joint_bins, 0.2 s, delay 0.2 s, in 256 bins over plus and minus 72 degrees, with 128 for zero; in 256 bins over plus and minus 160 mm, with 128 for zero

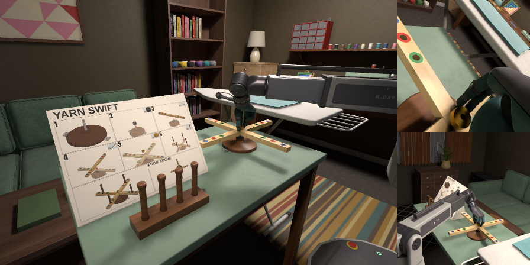R joints -32 91 147 -36 -96 96, 639 235 97, -1 0 -100, 40 -92 0, 37, tips 15 21 122, 23 74 123, 6 74 123, -8 31 77, -18 32 68. Torso joints 543. Base. Camera 68 926 400, 73 -58 -36, -62 -79 0

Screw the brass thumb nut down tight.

134 128 101 143 153 84 102 128 128 128 128 128 128 128 128 128 128 128 128 128 128 128 128 128 128 128
